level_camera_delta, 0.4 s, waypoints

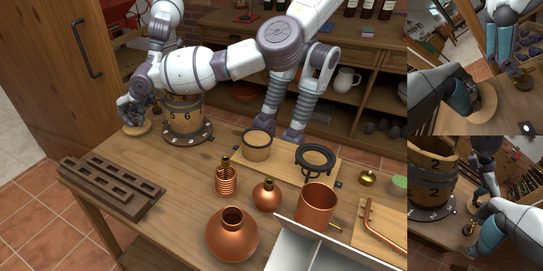R -237 558 994, 5 100 8, -55 9 -83, 68, tips 21 14 153, 33 102 155, 9 102 155. L -322 615 853, 0 100 0, 93 0 -38, 16, tips 22 -35 153, 30 -75 154, 6 -69 154. Base. Camera 654, -4 64 77, 100 6 0

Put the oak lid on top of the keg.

R500500500500500500501t500500500i500500500m500500500 L502465500500498500485t500491498i500508498m500504499 B500500500
